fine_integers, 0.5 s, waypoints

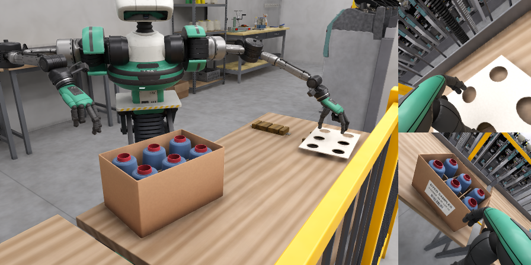R 398 -233 229, 0 -1 -100, 73 69 -1, 84, tips 15 -3 124, 24 96 126, 6 96 126, -10 40 66, -21 39 59. L 261 784 84, 0 0 -100, -74 -68 0, 83, tips 15 2 125, 24 -96 126, 7 -95 126, -10 -40 66, -21 -39 60. Base. Camera 1441 -106 597, -90 22 -37, 23 97 0
39756,-23292,22896,12434,28814,-228,8432,1461,-308,12449,2400,9632,12559,604,9615,12565,-971,4009,6590,-2107,3934,5948,26136,78436,8367,28762,-12628,-19,8266,1540,216,12461,2358,-9554,12572,658,-9547,12555,-1011,-4003,6592,-2124,-3872,5969,0,0,0

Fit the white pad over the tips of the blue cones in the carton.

39764,-23314,22846,12435,28820,-232,8420,1471,-246,12453,2393,9613,12555,599,9634,12565,-973,4013,6606,-2121,3930,5923,25809,79401,8186,28796,-12608,-48,8260,1547,207,12463,2402,-9520,12571,654,-9565,12556,-1020,-4091,6532,-2089,-3870,5972,-3,3,0
